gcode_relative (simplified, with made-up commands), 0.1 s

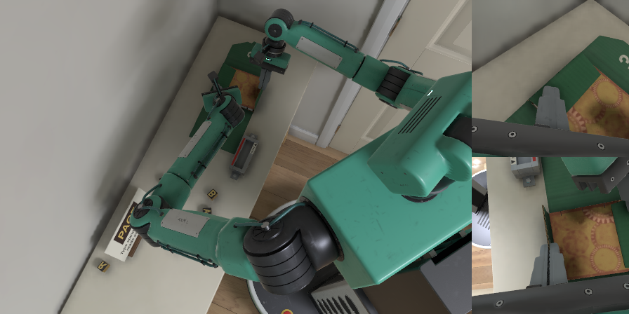R 557 -51 70, -31 40 -87, 81 59 -1, 1. L 634 71 43, 69 -20 -70, -29 -96 -1, 0. Base. Camera 32 366 1419, 26 -16 -95, -52 -85 0

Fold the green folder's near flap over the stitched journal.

T1 G91 G1 X-0.2 Y0.6 Z-0.2 A-0.1 B-0.1 C-0.1 S40.8
